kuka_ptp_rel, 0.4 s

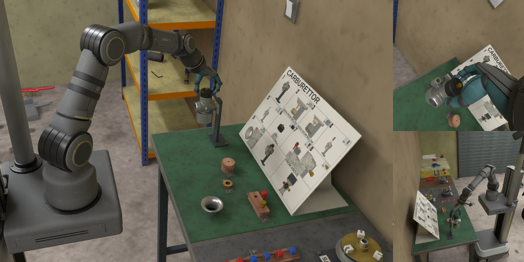R joints -44 28 -10 84 -18 36 37, 523 303 215, -1 -1 -100, 98 19 -1, 49, tips 13 8 104, 20 69 105, 5 69 105. Torso joints 578. Base. Camera 89 -865 903, 27 78 -56, 95 -29 6

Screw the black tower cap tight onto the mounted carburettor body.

PTP_REL {A1 30.89, A2 10.82, A3 32.73, A4 -11.37, A5 20.02, A6 12.73, A7 -67.80}
GRIP(48.1)
